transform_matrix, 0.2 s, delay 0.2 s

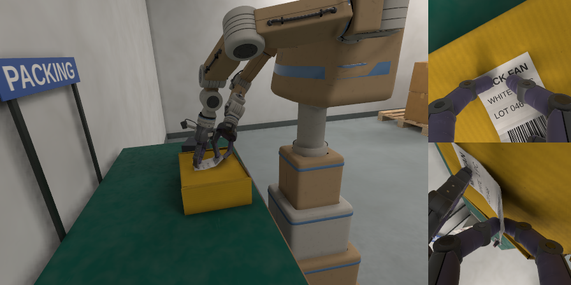R 360 5 121, 45 73 -52, -73 -3 -68, 0, tips 0 -6 145, 0 6 146. L 439 18 112, 26 -10 -96, -40 -92 -1, 13, tips 0 15 146, 0 -15 146. Base. Camera 466 800 475, -11 -93 -35, -99 14 -8
right matrix: 0.515 -0.731 0.447 0.360 -0.682 -0.033 0.731 0.005 -0.519 -0.682 -0.515 0.121; gripper: 0.000; thumb: 0.000 -0.006 0.145; index: 0.000 0.006 0.146
left matrix: 0.880 -0.396 0.262 0.439 -0.383 -0.918 -0.102 0.018 0.281 -0.011 -0.960 0.112; gripper: 0.013; thumb: 0.000 0.015 0.146; index: 0.000 -0.015 0.146
base: 0.000 0.000 0.000

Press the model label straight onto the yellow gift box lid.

right matrix: 0.518 -0.731 0.444 0.360 -0.679 -0.036 0.733 0.005 -0.520 -0.681 -0.515 0.121; thumb: 0.000 0.005 0.140; index: 0.000 -0.011 0.137
left matrix: 0.880 -0.397 0.261 0.438 -0.384 -0.918 -0.102 0.018 0.280 -0.011 -0.960 0.108; gripper: 0.014; thumb: 0.000 0.016 0.146; index: 0.000 -0.015 0.147
